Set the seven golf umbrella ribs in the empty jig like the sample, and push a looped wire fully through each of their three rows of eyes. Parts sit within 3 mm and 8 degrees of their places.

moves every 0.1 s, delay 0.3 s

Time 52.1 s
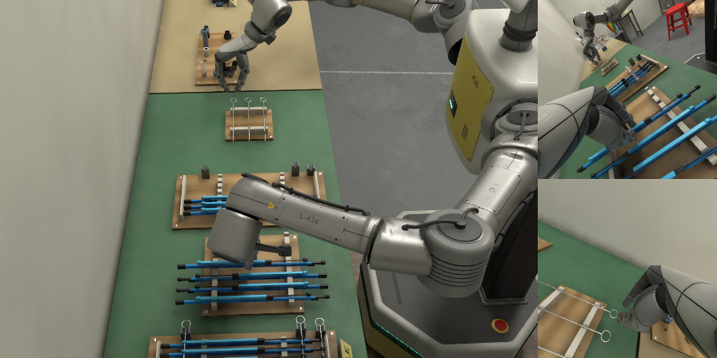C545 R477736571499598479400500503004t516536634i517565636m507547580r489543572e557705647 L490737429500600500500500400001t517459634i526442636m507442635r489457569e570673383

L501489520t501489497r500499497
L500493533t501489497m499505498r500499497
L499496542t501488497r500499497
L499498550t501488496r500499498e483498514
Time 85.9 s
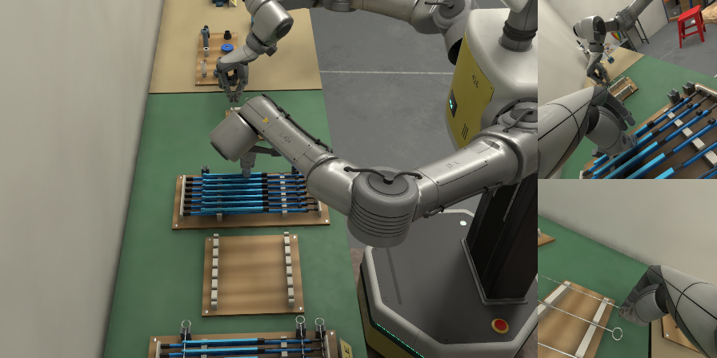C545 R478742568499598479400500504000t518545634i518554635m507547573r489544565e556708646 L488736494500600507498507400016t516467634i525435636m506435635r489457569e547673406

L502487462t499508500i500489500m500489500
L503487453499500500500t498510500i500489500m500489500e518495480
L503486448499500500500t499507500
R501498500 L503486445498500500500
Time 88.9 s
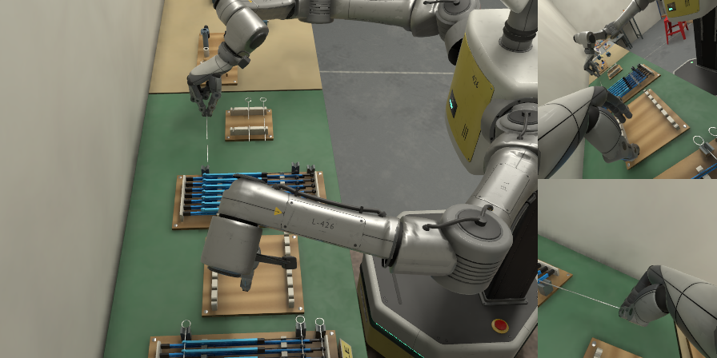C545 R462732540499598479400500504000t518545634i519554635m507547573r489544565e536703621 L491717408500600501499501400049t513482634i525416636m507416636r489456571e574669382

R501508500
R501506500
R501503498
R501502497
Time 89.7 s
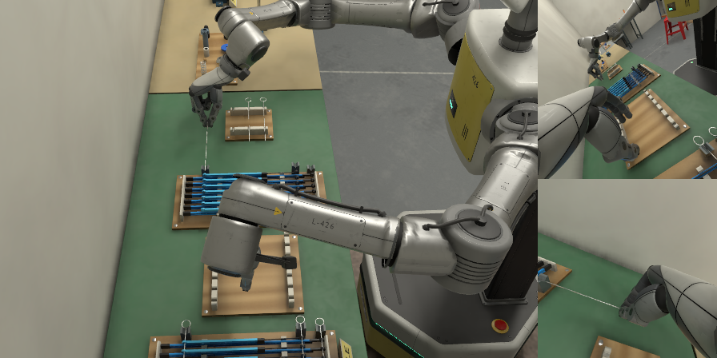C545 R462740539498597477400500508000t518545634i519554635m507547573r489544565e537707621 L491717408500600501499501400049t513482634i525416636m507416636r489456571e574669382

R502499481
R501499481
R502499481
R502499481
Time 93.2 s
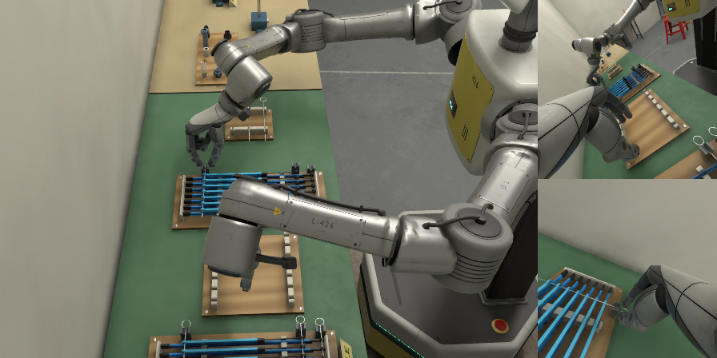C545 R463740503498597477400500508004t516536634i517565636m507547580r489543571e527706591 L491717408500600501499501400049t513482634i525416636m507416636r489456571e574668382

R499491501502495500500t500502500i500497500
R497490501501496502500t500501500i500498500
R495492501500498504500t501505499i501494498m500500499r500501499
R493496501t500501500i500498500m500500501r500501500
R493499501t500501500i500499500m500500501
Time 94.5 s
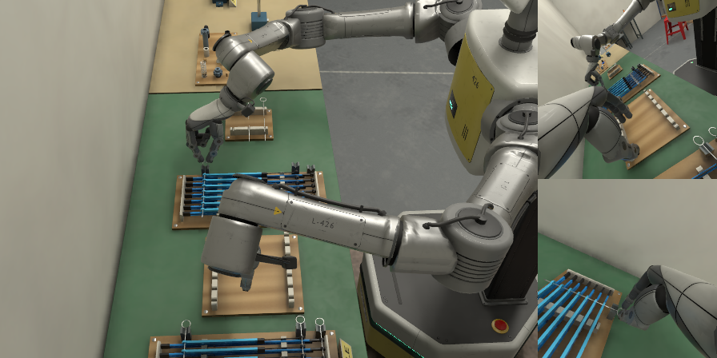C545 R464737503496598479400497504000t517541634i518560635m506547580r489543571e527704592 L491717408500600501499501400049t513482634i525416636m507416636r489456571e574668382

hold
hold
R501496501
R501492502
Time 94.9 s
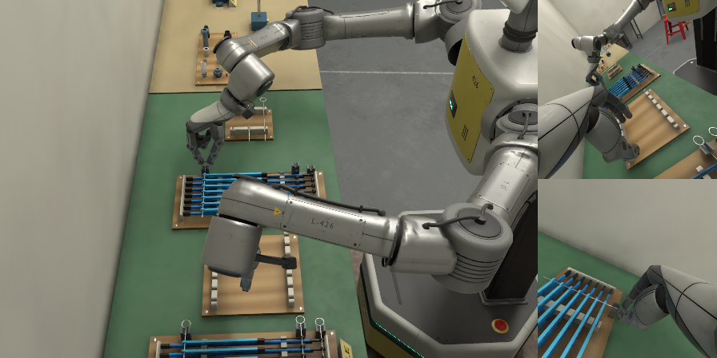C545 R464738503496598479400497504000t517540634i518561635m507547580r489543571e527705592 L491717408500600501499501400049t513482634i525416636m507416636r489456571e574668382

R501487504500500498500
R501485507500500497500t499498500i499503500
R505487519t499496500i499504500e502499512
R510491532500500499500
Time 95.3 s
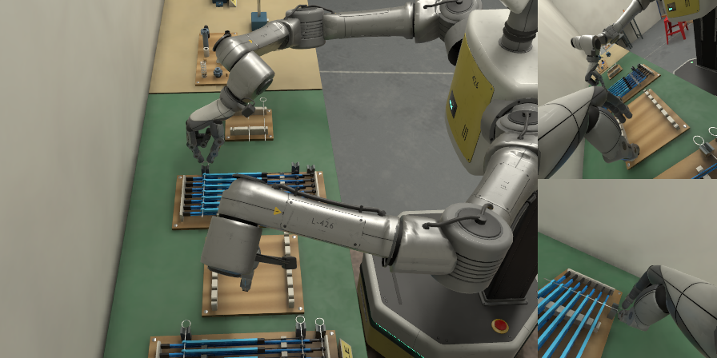C545 R464736503496598479400497504000t517540634i518561635m507547580r489543571e527704592 L491717408500600501499501400049t513482634i525416636m507416636r489456571e574668382

R515495545t500498500
R518496552
R520498556i500501500
R520499556e521505548
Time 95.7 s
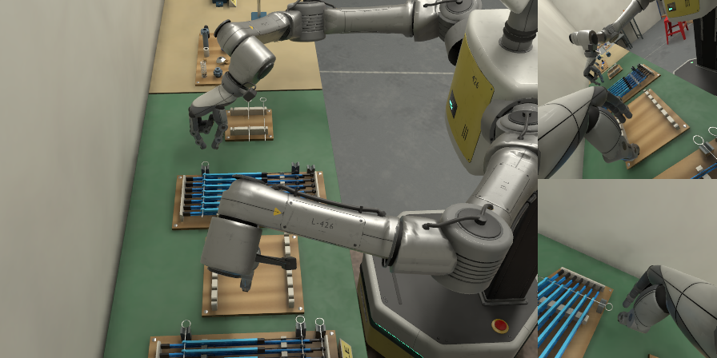C545 R466732512499598479400499504003t516536634i517564635m507547580r489543571e528703598 L491717408500600501499501400049t513482634i525416636m507416636r489456571e574668382

R520501556e524506547
R520502555e527504546
R520503556e530502545
R519504556
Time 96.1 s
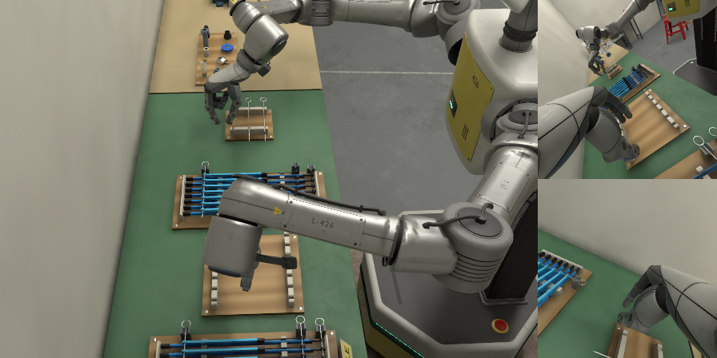C545 R474732534498598479400499504004t516536634i517564635m507547580r489543571e535704619 L491717408500600501499501400049t513482634i525416636m507416636r489456571e574668382

R518505553
R517506547
R514507538501500499500
R510508527
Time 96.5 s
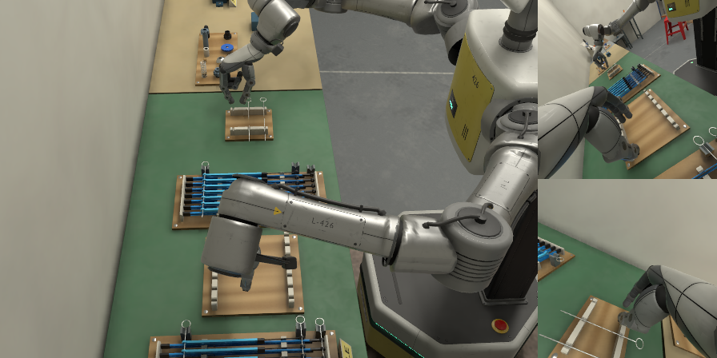C545 R482733556499598479400499504004t516536634i517564635m507547580r489543571e548705638 L491717408500600501499501400049t513482634i525416636m507416636r489456571e574668382

R505505515
hold
R501500501
hold
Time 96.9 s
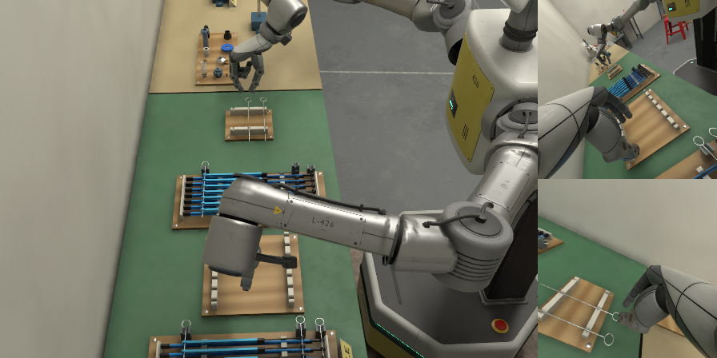C545 R487736570499598479400500504004t516536634i517564635m507547580r489543571e560703651 L491717408500600501499501400049t513482634i525416636m507416636r489456571e573668382

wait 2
R501504496
R501508493
R501511493
R501510495
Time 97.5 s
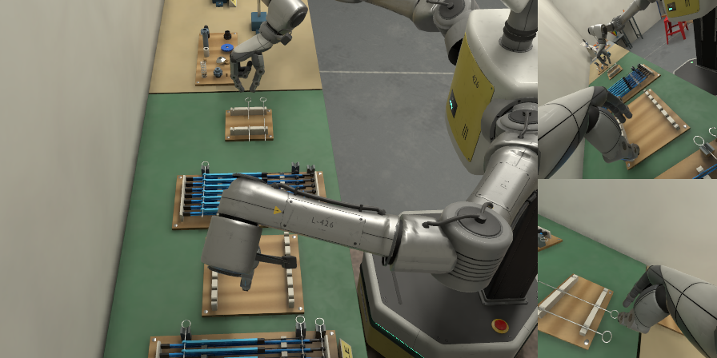C545 R487737571499598479400500504004t516536634i517564635m507547580r489543571e561703652 L491717408500600501499501400049t513482634i525416636m507416636r489456571e573668382

R501508498
R502506500t500501500i500500501
R503504501t500504500i500496500
R503502500i500495500
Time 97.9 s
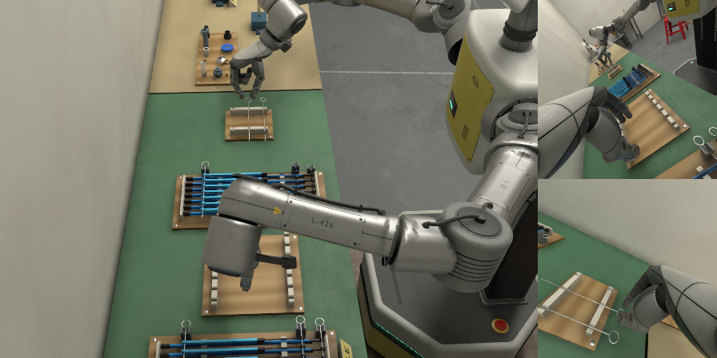C545 R487741568500598480400500504004t516536634i517564635m507547580r489543571e560706650 L491717408500600501499501400049t513482634i525416636m507416636r489456571e573668382

R503500500t501504500i501494500
Rt501504500i501495500
R502499501i501495500
Rt500503500
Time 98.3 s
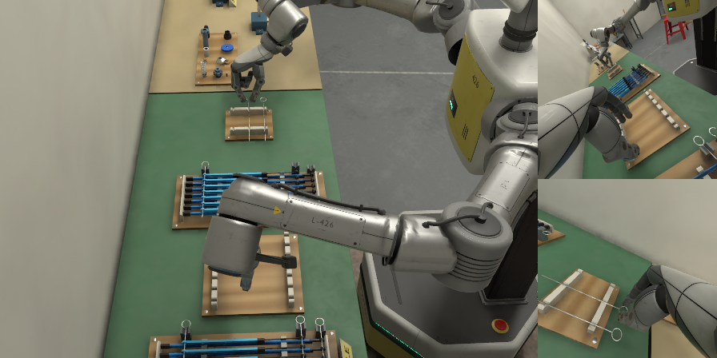C545 R487743568499598480400500504000t517539634i517561636m507547580r489543571e561707650 L491717408500600501499501400049t513482634i525416636m507416636r489456571e573668382

Rt501503500
hold
Rt500504499i500494498m500500499r500500499
Rt500505498i501492497m500500496r500500497
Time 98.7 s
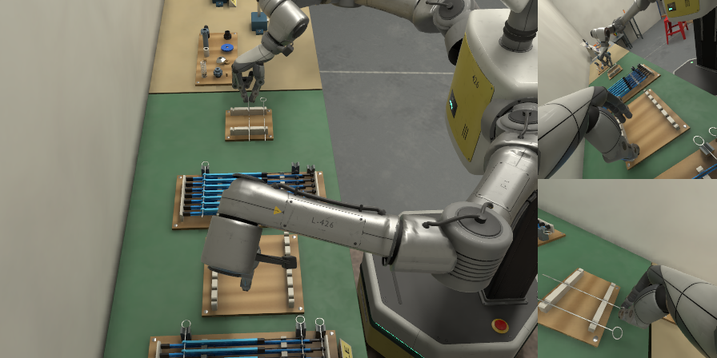C545 R488743568499598480400500504000t517542634i518557636m507547580r489543571e561707651 L491717408500600501499501400049t513482634i525416636m507416636r489456571e573668382

R501498500t500505498
Rt500504498m500500497r500500497
Rt500505498i500497499m500500497r500500497
Rt500505498m500500497
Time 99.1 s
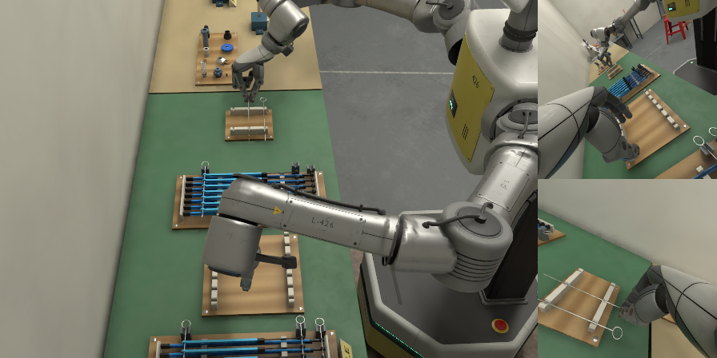C545 R488743568499598480400500504000t518544634i518554635m507547578r489543570e561707651 L491717408500600501499501400049t513482634i525416636m507416636r489456571e573668382

Rt500505499m500500497r500501498
hold
hold
R501497501t500504499i501495499m500500499r500501498
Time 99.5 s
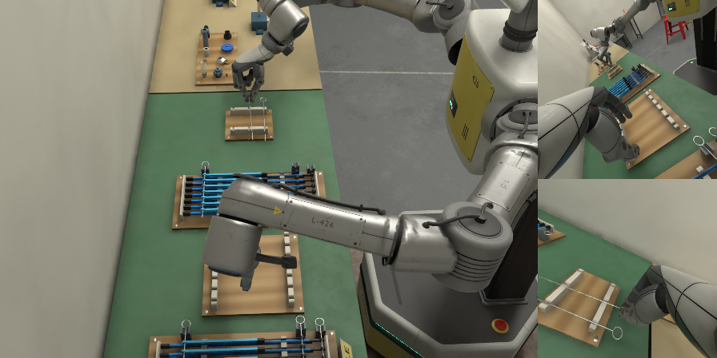C545 R488742568499598480400500504000t518545633i518553635m507547574r489543566e561707651 L491717408500600501499501400049t513482634i525416636m507416636r489456571e573668382

R501493500499501500500
R501489500
R502486500
R507486496
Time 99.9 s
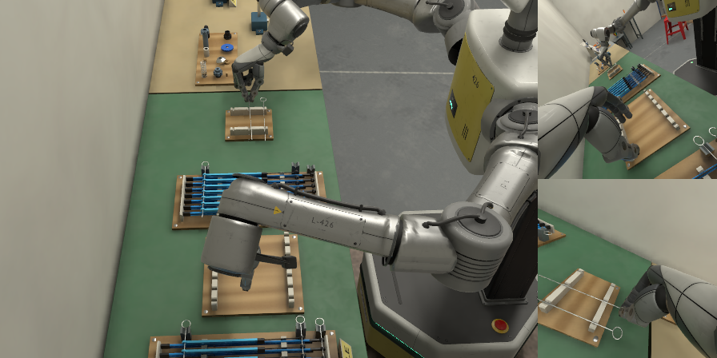C545 R488742568500598480400500504000t518545634i518554635m507547572r489544564e561706651 L491717408500600501499501400049t513482634i525416636m507416636r489456571e573668382

R514487491t500505498i500498499
R524490484
R531491479e493501494
R537492475
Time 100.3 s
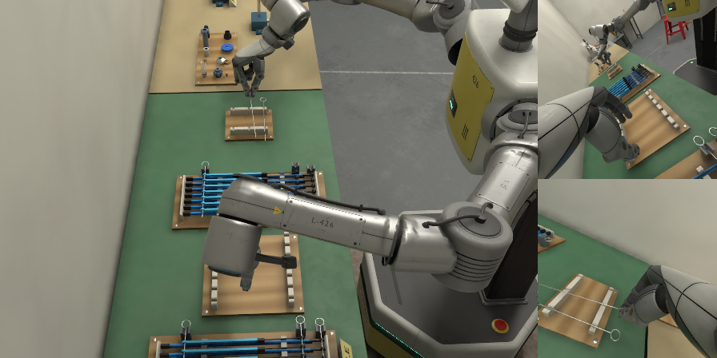C545 R489738567499598479400500505000t517544634i519552635m507547572r489545563e560704651 L491717408500600501499501400049t513482634i525416636m507416636r489456571e573668382

R539493474
R541495473
R541497473
R539498474
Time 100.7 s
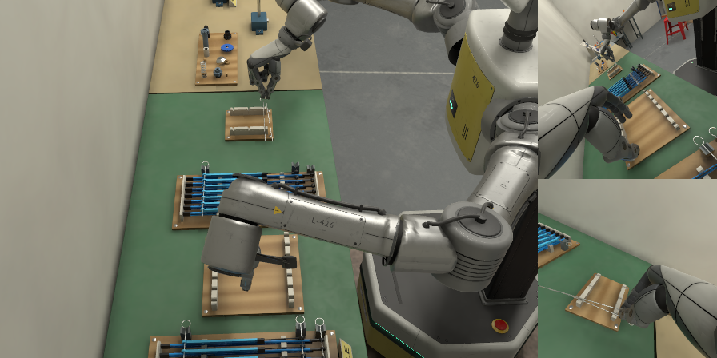C545 R500734559499598479400500505000t517542634i519551634m507547572r489545563e558703649 L491717408500600501499501400049t513482634i525416636m507416636r489456571e573668382

R535500477
R528503481
R520504487
R511503493
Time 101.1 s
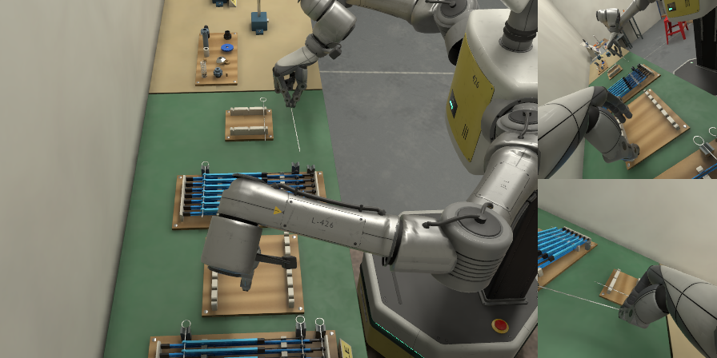C545 R516733548499598479400500505000t517542634i519551634m507547572r489545563e552703643 L491717408500600501499501400049t513482634i525416636m507416636r489456571e573668382

R505501498500499500500
hold
hold
R499508502497504500500
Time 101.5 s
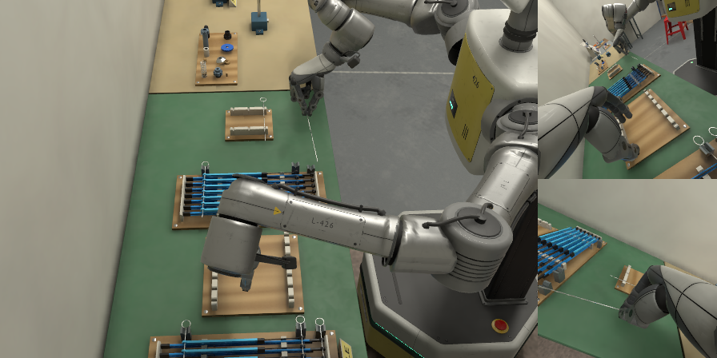C545 R525734542499598479400500505000t517542634i519551634m507547572r489545563e547704637 L491717408500600501499501400049t513482634i525416636m507416636r489456571e573668382

R498516502495508499500e506520502
R499517502496507500500
R500512501498503500500
R501508500
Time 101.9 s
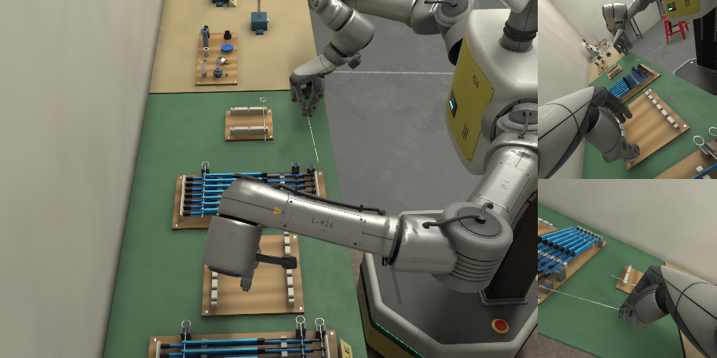C545 R525735542499597478400500506000t517542634i519551634m507547572r489545563e547705637 L491717408500600501499501400049t513482634i525416636m507416636r489456571e573668382

R501506499
R501504498
R501502496
R501501494
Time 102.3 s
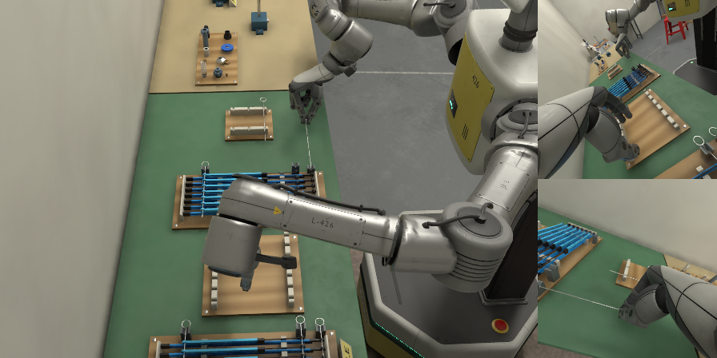C545 R524741542498597474401501512000t517542634i519551634m507547572r489545563e549711637 L491717408500600501499501400049t513482634i525416636m507416636r489456571e573668382

R501500491
R501499487
R502499483
R502499481
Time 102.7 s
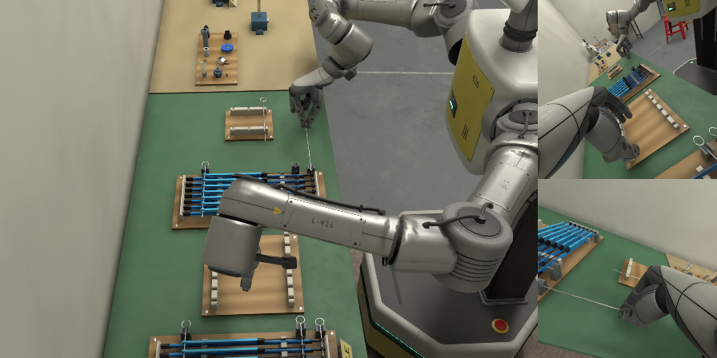C545 R524743540498597474401501512000t517542634i519551634m507547572r489545563e548712636 L491717408500600501499501400049t513482634i525416636m507416636r489456571e573668382

R502499481e486496479
R501499481e486490481
R502499481e486489481
R502499481e487489480
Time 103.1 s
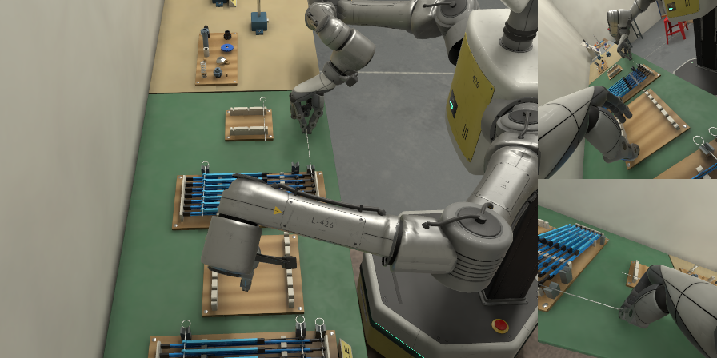C545 R524743534498597474401501512000t517542634i519551634m507547572r489545563e543713628 L491717408500600501499501400049t513482634i525416636m507416636r489456571e573668382

R502499481e487486480
R501498481e488487481
R502499481e489489480
R501499481e490487479
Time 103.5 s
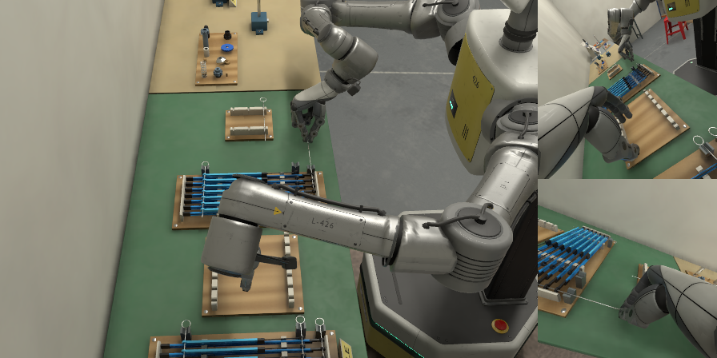C545 R525743526498597474401501512000t517542634i519551634m507547572r489545563e537709620 L491718408500600501499501400049t513482634i525416636m507416636r489456571e573668382

R502499481e491491479
R501499482e493495479
R502499481e492492480
R502499481e492484479
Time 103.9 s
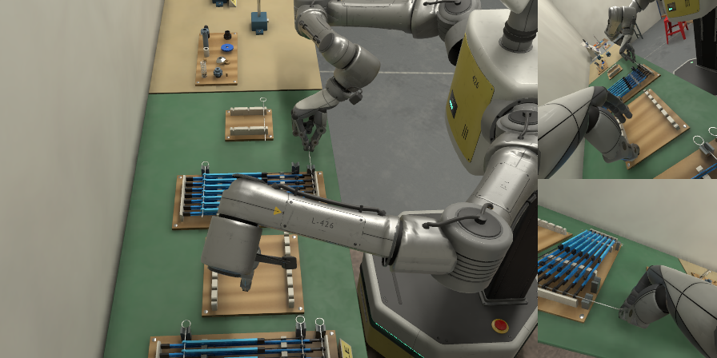C545 R525743518498597474401501512000t517542634i519551634m507547572r489545563e532703611 L491717408500600501499501400049t513482634i525416636m507416636r489456571e573668382

R502499482
R501498486
R501499492
R501500496
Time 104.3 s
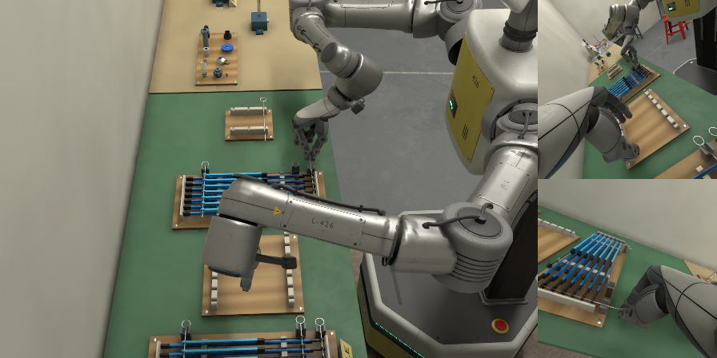C545 R525743509498597474401501512000t517542634i519551634m507547572r489545563e529699603 L491718408500600501499501400049t513482634i525416636m507416636r489456571e573668382

Rt501505498
R501499500t500502499i500500501
Rt500499500
Ri500501500
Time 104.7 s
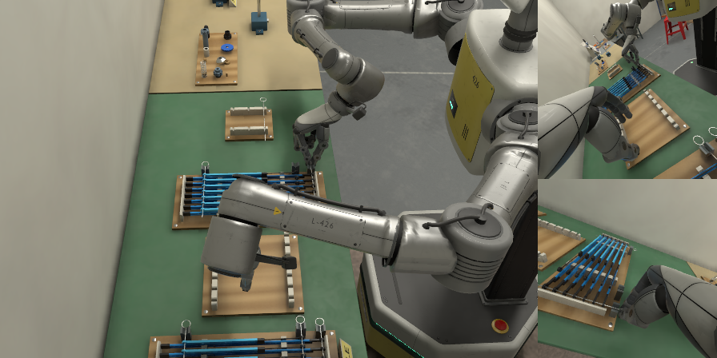C545 R525743505498597474401501512000t517542634i519551634m507547572r489545563e527698598 L491717408500600501499501400049t513482634i525416636m507416636r489456571e573668382

hold
Rt500498500i500501501
Rt499496500i499503501
Rt499493500i499508501m500500503r500499502
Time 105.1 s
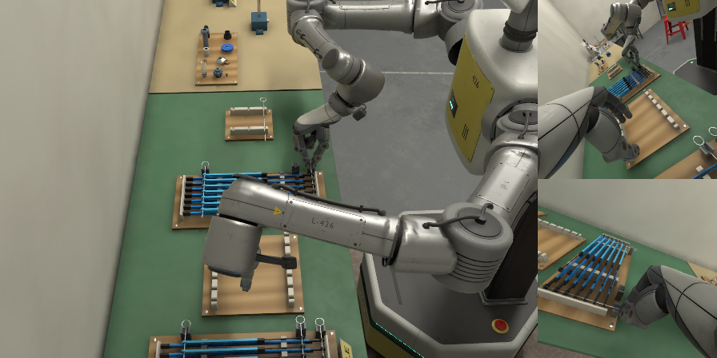C545 R525742505498597474401501512000t517542634i519552634m507547572r489545563e527698598 L491717408500600501499501400049t513482634i525416636m507416636r489456571e573668382

Rt499493500i498511501m500500505r500499505
Rt499496500m500500506r500499506
Rt500499500m500500502r500499505
Rt500501500i500502500m500500502r500500503
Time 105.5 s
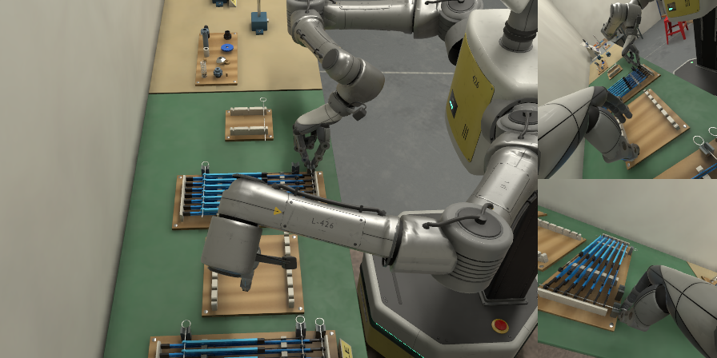C545 R525742505498597474401501512000t516538634i518555635m507547572r489545564e527698598 L491717408500600501499501400049t513482634i525416636m507416636r489456571e573668382

Rt500502500m500500502r500500502
Rt500502500
Rm500500502
hold
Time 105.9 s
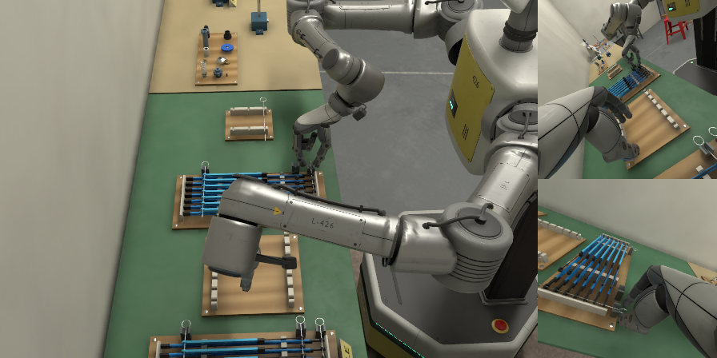C545 R525742505498597474401501512005t516534634i517564636m507547579r489544571e527698598 L491717408500600501499501400049t513482634i525416636m507416636r489456571e573668382

R501498501
R502494501503496500500
R502490500505492501500t500501500i500497500
R499490500504493502500t500502500i500498499
R495493500502497503500t501505499i501494498m500500499r500500499
R492497501500500503500t500501500i500498500m500499500r500500501
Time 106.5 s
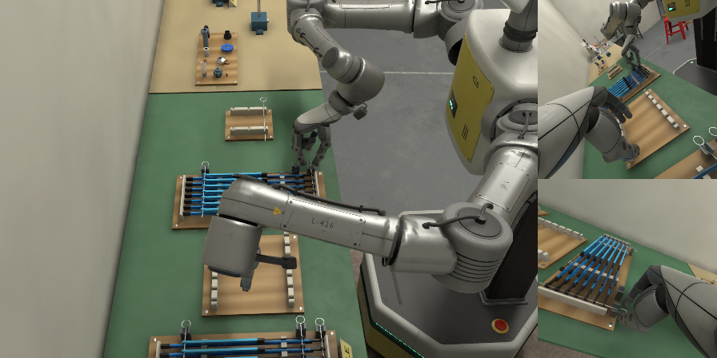C545 R525741505498597477400500508004t516536634i517565636m507547580r489543571e527697598 L491717408500600501499501400049t513482634i525416636m507416636r489456571e573668382

R493500501i500501500r500500501
R500499501t500503499i500499499m500500499r500500499
R507497501t500500501i500501500m500501500r500500499
R512497501t499500500
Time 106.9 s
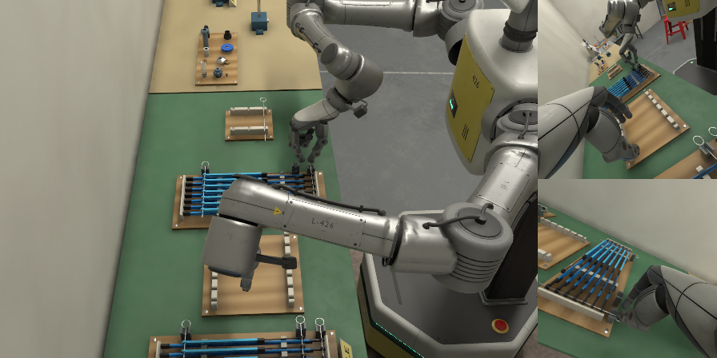C545 R523739505496598479400497504000t517539634i517560635m507547580r489543571e527693598 L491717408500600501499501400049t513482634i525416636m507416636r489456571e573668382

R513500501t500503499i500497499m500500498r500500499
R508502501t500505499m500500496r500500497
R503503501t500504499r500500497
R500503501m500500497r500500497
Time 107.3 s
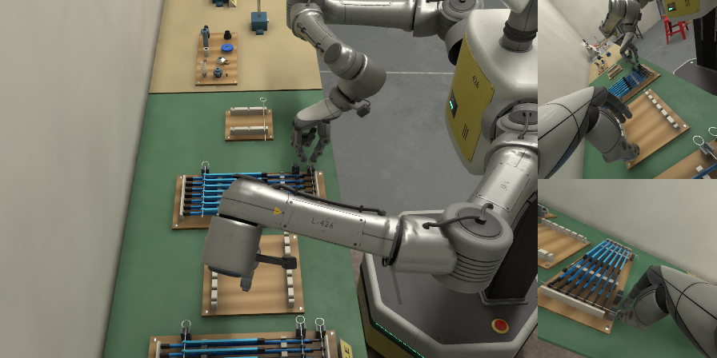C545 R525739505496598479400496504000t517539634i517561635m507547580r489543571e527693597 L491717408500600501499501400049t513482634i525416636m507416636r489456571e573668382

R500502501i500499500m500500497r500500497
R500501501m500500497
Rm500500497r500501498
R501496501
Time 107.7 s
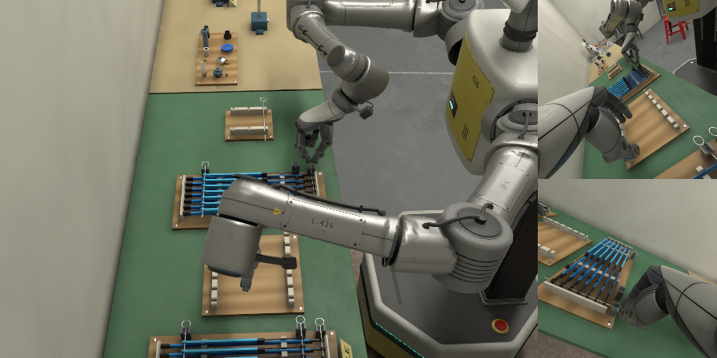C545 R526740505496598479400497504000t517543633i518558634m507548576r489543567e527694597 L491717408500600501499501400049t513482634i525416636m507416636r489456571e573668382

R501492501r500501499
R500488503500500498500t499500500i500501501
R499485507500500496500
R493487518t500499500i500502500m500500502r500500502
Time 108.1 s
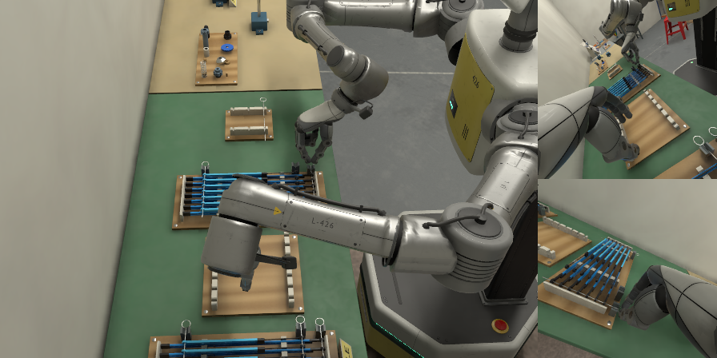C545 R526740505496598479400497504000t517543633i518557634m507548572r489544564e527694597 L491717408500600501499501400049t513482634i525416636m507416636r489456571e573668382

R487490531t499496501i499504501m500501504r500499505
R482493543t499494501i499507501m500499507r500499506e517500550
R479495551r500499505
R477497554m500499504
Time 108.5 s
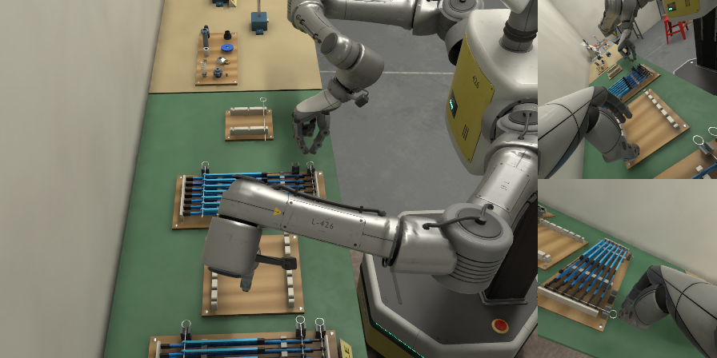C545 R524735510499598479400500504000t517542633i518559634m507548573r489545565e528691601 L491718408500600501499501400049t513482634i525416636m507416636r489456571e573668382

R476498554
R476499553
R476500554
R477501554
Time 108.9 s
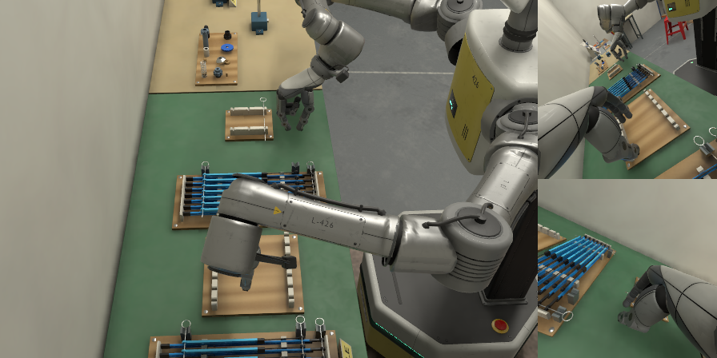C545 R516733530499598479400500504003t516537634i517565636m507547580r489543571e537690624 L491717408500600501499501400049t513482634i525416636m507416636r489456571e573668382

R477502553
R478503550
R480504546
R484505537
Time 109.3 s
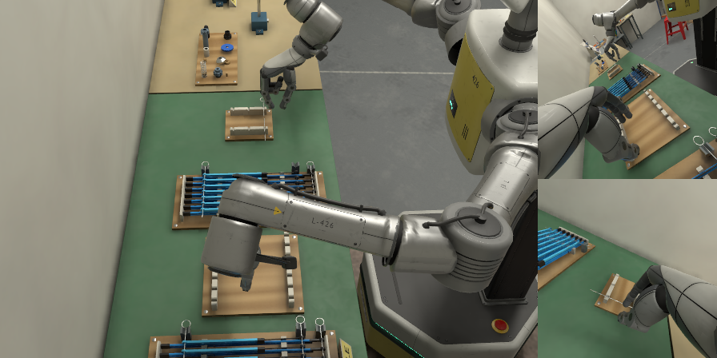C545 R506734551500598479400500504003t516537634i517565636m507547580r489543571e552688644 L491717408500600501499501400049t513482634i525416636m507416636r489456571e573668382

R489506527
R495505514
hold
R501500500501500500500
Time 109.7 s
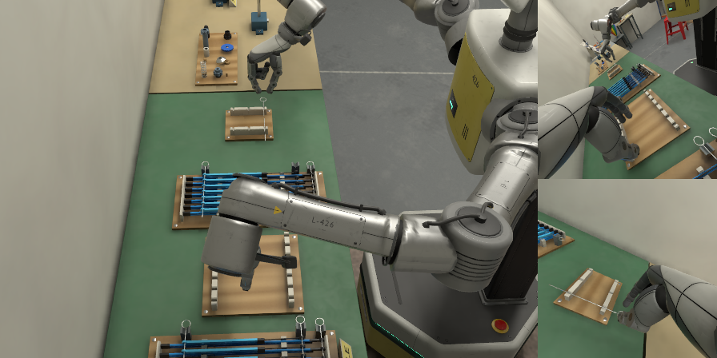C545 R498736569499598479400500504003t516537634i517565636m507547580r489543571e565687655 L491717408500600501499501400049t513482634i525416636m507416636r489456571e573668382

hold
hold
hold
hold
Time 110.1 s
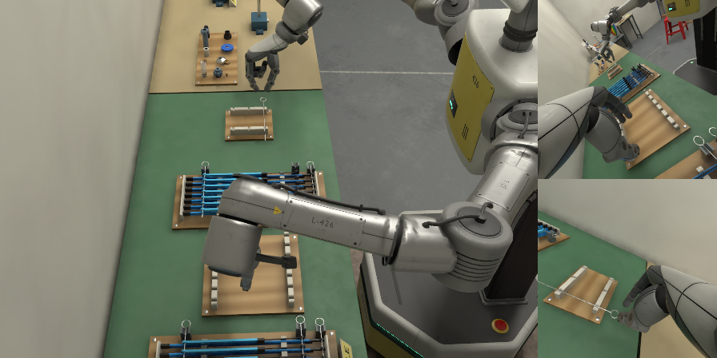C545 R497737571499598479400500504003t516537634i517565636m507547580r489543571e567687657 L491717408500600501499501400049t513482634i525416636m507416636r489456571e573668382

R501499499
hold
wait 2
R501504496
R501509493
